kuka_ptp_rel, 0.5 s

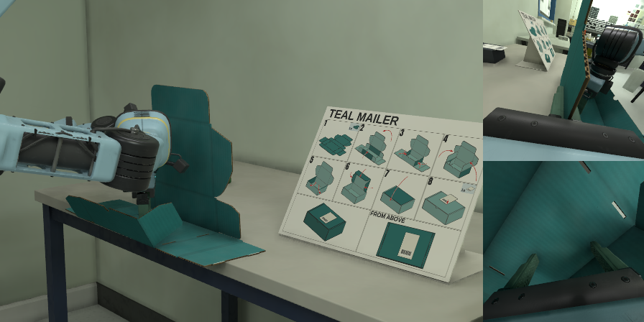R joints 107 3 -82 74 74 -93 93, 536 36 795, 1 0 -100, -41 -91 0, 100. L joints 76 40 -35 81 125 -61 -72, 616 176 915, 22 -96 -17, -98 -21 -3, 3. Torso joints 343. Base. Camera -49 -1476 1235, 47 86 -18, 88 -48 -1

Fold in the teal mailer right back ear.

R: PTP_REL {A1 0.94, A2 18.60, A3 11.96, A4 14.53, A5 6.07, A6 8.53, A7 -10.06}
R: GRIP(16.1)
L: PTP_REL {A1 -0.55, A2 -0.48, A3 0.01, A4 -0.80, A5 -0.04, A6 -0.13, A7 -1.04}
L: GRIP(0.0)
